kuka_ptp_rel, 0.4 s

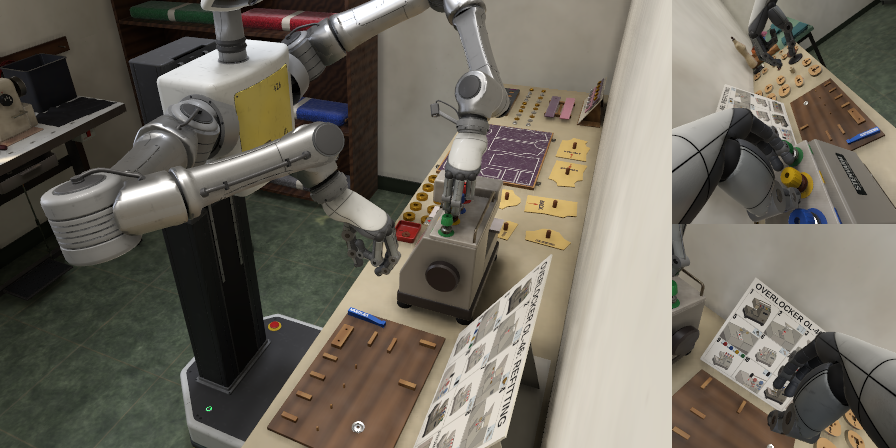R joints 64 88 -50 130 -109 74 -118, 495 -277 292, 0 0 -100, 100 1 0, 26, tips 15 30 134, 26 72 136, 6 71 135, -11 43 71. L joints 113 49 -124 101 -19 25 116, 568 5 270, 0 0 -100, -13 99 0, 29, tips 15 -28 134, 26 -73 135, 7 -74 135, -11 -44 65. Torso joints 710. Base. Camera 804 -996 894, -38 74 -55, 90 44 -4

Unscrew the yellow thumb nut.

R: PTP_REL {A1 -0.08, A2 0.06, A3 -0.01, A4 -0.05, A5 0.01, A6 -0.13, A7 -0.08}
L: PTP_REL {A1 -7.58, A2 -4.75, A3 10.30, A4 -15.27, A5 -1.20, A6 29.65, A7 -26.84}
L: GRIP(26.1)
L: SET_index({index_x 0.2, index_y 1.4, index_z 0.7})
L: SET_middle({middle_x 0.0, middle_y 3.0, middle_z 0.4})
L: SET_ring({ring_x 0.0, ring_y -0.3, ring_z 2.7})
